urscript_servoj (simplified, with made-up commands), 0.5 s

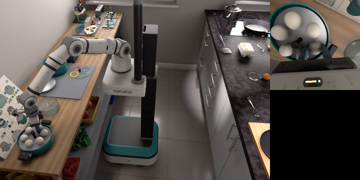R joints -53 59 66 0 53 28, 473 556 73, 2 2 -100, 43 -90 -1, 42. Torso joints 598. Base. Camera -191 1341 1106, 9 -75 -66, -99 -11 -1
servoj([-0.9330, 1.0356, 1.1520, -0.0056, 0.9306, 0.4903])
rq_move(159)
set_torso([0.598])
set_base([0.000, 0.000, 0.0000])

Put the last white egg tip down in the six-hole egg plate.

servoj([-0.9329, 1.0368, 1.1492, -0.0055, 0.9324, 0.4902])
rq_move(124)
